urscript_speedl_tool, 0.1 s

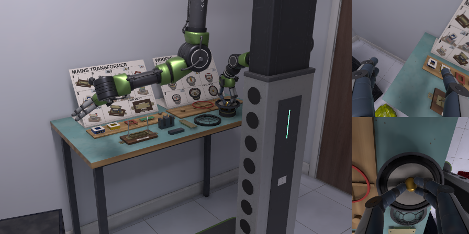R 265 591 1786, 5 100 -5, 72 -7 -69, 14, tips 0 -16 145, 12 15 146, -12 15 146. L -348 468 1353, -63 61 47, 53 -10 84, 126, tips 0 75 145, 12 -74 147, -12 -74 147. Base. Camera 659, 0 35 94, 100 1 0

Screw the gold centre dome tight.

speedl(in_tool([0.000, 0.000, 0.000, 0.00, 0.00, 0.00]), a=5) # right
rq_move(226) # right
set_thumb([0.000, -0.022, 0.000]) # right
set_index([0.000, 0.021, 0.000]) # right
set_middle([0.000, 0.021, 0.001]) # right
speedl(in_tool([0.000, 0.000, 0.000, 0.00, 0.00, 0.00]), a=5) # left
rq_move(0) # left
set_thumb([0.000, 0.000, 0.000]) # left
set_index([0.000, 0.000, 0.000]) # left
set_middle([0.000, 0.000, 0.000]) # left
set_base([0.000, 0.000, 0.00])
